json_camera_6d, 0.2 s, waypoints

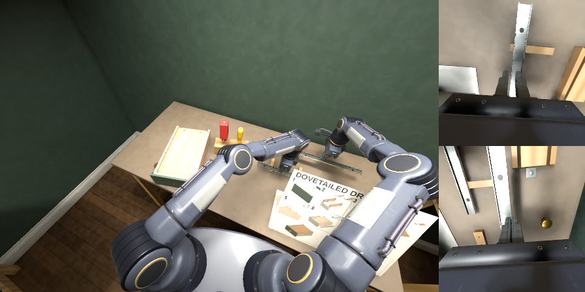R 527 58 828, 0 63 78, 41 -71 57, 1. L 318 116 832, 0 63 78, 41 -71 57, 13. Base. Camera 1582, 0 -63 -78
{"right": {"position": [0.527, 0.058, 0.828], "rotation": [-0.911, -0.319, 0.260, 0.412, -0.712, 0.569], "gripper": 0.001}, "left": {"position": [0.318, 0.116, 0.832], "rotation": [-0.911, -0.320, 0.259, 0.411, -0.711, 0.570], "gripper": 0.013}, "base": [0.000, 0.000, 0.000]}

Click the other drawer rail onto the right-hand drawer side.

{"right": {"position": [0.526, 0.058, 0.827], "rotation": [-0.911, -0.318, 0.262, 0.412, -0.712, 0.569], "gripper": 0.000}, "left": {"position": [0.315, 0.116, 0.832], "rotation": [-0.911, -0.320, 0.259, 0.411, -0.711, 0.570], "gripper": 0.013}, "base": [0.000, 0.000, 0.000]}
